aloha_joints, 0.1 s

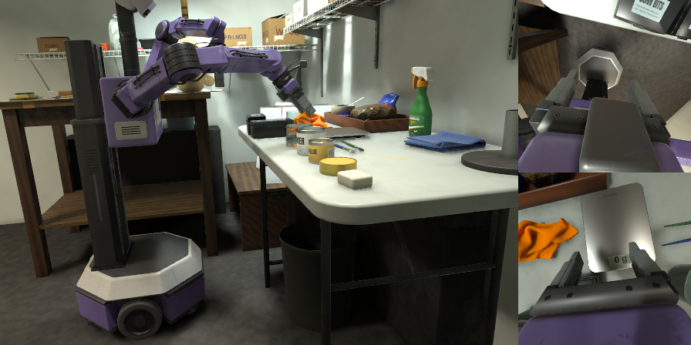R joints 124 50 61 94 66 69 26, 658 -269 836, 62 0 -79, 0 -100 0, 84. L joints 159 10 56 95 7 -98 87, 380 0 936, 0 0 -100, 0 -100 0, 94. Torso joints 485. Camera 258 -1555 952, 16 96 -24, 98 -18 -4
[2.783, 0.182, 0.977, 1.665, 0.125, -1.716, 1.515, 1.00, 2.167, 0.874, 1.071, 1.633, 1.157, 1.200, 0.461, 0.89, 0.485]

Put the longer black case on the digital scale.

[2.784, 0.182, 0.977, 1.665, 0.124, -1.715, 1.515, 1.00, 2.291, 0.963, 1.053, 1.900, 1.079, 1.312, 0.588, 0.89, 0.485]
